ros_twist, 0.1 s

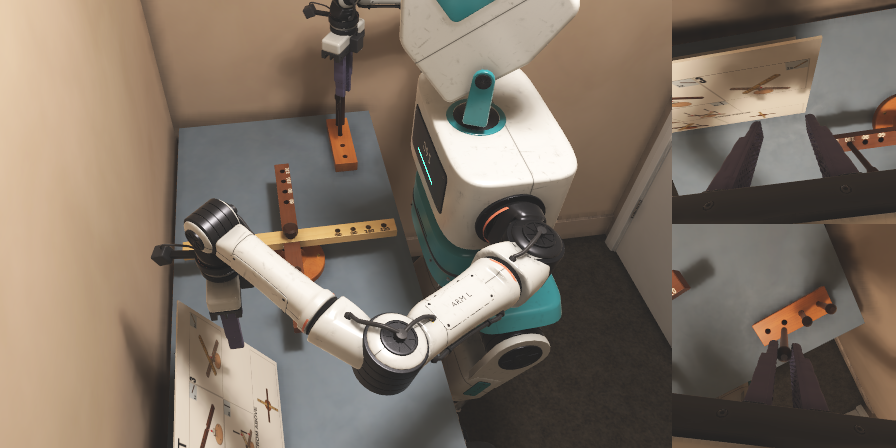R 221 -465 218, 0 0 -100, -62 -79 0, 17. L 521 200 240, 0 0 -100, -2 -100 0, 56. Base. Camera 439 789 1143, -10 -66 -75, -99 16 0

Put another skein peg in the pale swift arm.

right_twist: {linear: {x: 0.116, y: 0.118, z: -0.001}, angular: {x: 0.00, y: 0.00, z: 0.00}}
right_gripper: {position: 0.008}
left_twist: {linear: {x: 0.000, y: 0.000, z: 0.000}, angular: {x: 0.00, y: 0.00, z: 0.00}}
left_gripper: {position: 0.056}
cmd_vel: {linear: {x: 0.000, y: 0.000}, angular: {z: 0.00}}
